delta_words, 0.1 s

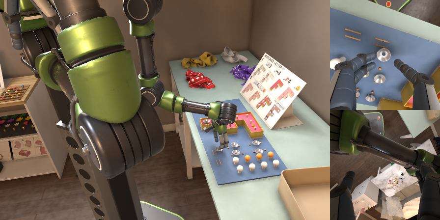R -219 137 429, 0 100 0, 89 0 -45, 126, tips 0 -75 146, 12 74 147, -12 74 147. L 189 883 979, 2 100 -1, -31 1 95, 37, tips 0 28 146, 12 -27 146, -12 -27 147. Base. Camera 1736, -5 56 83, 100 9 0

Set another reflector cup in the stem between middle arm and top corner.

R away 1 tipaway 0 L left 1 down 4 near 4 ccw 2 open 1t500500500i500500500m500500500 B500500500
